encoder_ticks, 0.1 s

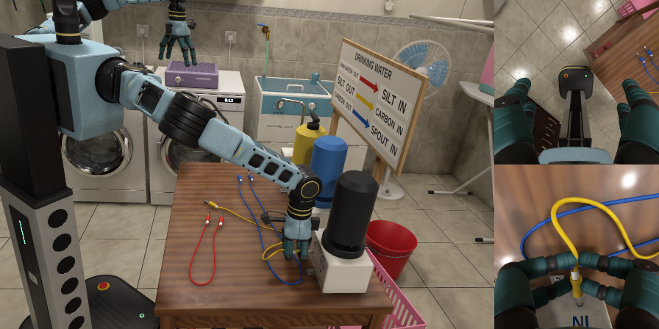R joints 80 113 -113 78 -79 59 107, 179 -690 22, 1 -1 -100, 82 57 0, 0, tips 19 -7 107, 19 8 107, -19 11 107, -19 -12 108. L joints 123 10 -97 74 -58 98 -26, 455 -6 373, 0 0 -100, 0 -100 0, 112, tips 19 66 131, 19 -66 131, -19 -66 131, -19 66 131. Torso joints 719. Base. Camera -528 -985 652, 75 49 -45, 58 -81 8
2963,3337,765,2940,1152,2724,3264,0,19,-7,107,19,8,107,-19,11,107,-19,-12,108,3451,2158,946,2885,1386,3167,1755,112,19,66,131,19,-66,131,-19,-66,131,-19,66,131,719,0,0,2048

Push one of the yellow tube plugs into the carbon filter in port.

2972,3299,756,2885,1170,2726,3241,1,19,5,98,19,-9,92,-19,-5,92,-19,6,92,3449,2153,945,2878,1386,3168,1753,112,19,66,131,19,-66,131,-19,-66,131,-19,66,131,719,0,0,2048
